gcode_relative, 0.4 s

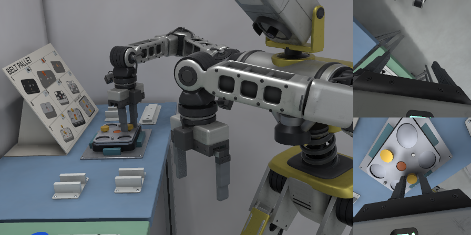R 273 -423 910, 0 0 -100, -95 -32 0, 34. L 437 128 982, 0 0 -100, 0 100 0, 110. Base. Camera 919 752 1373, -54 -78 -32, -81 59 -5

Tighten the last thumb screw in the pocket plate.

T1 G91 G1 X0.4 Y-0.1 Z0.6 A-0.1 B0.2 C47.8 S33.6
